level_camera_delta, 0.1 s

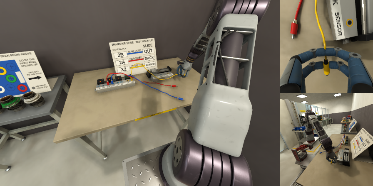R 352 487 689, -19 98 8, -11 -10 99, 0, tips 19 -6 128, 18 4 128, -18 12 128, -18 -13 128. Base. Head -17 46. Camera 532, 0 72 70, 100 0 0

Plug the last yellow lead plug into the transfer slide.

R495485502504510516500t500518486i500472475m500470478r500531477 B500500500 E500500
